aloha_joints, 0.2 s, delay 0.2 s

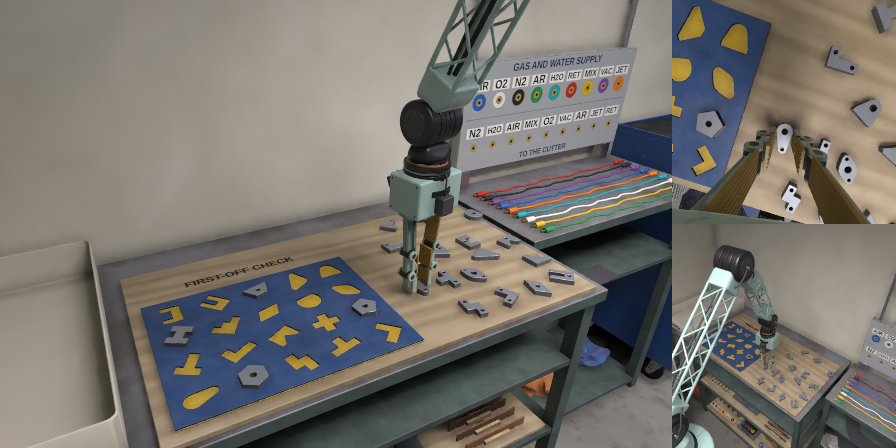R joints 84 41 112 0 27 -1, 106 -713 902, 0 0 -100, -99 -14 0, 31. Torso joints 154. Base. Camera 714 -21 1485, -45 -77 -45, -86 51 0
[1.463, 0.723, 1.951, -0.007, 0.464, -0.026, 0.18, 0.154, 0.000, 0.000, 0.000]

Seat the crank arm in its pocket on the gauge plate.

[1.462, 0.716, 1.953, -0.009, 0.468, -0.024, 0.13, 0.154, 0.000, 0.000, 0.000]
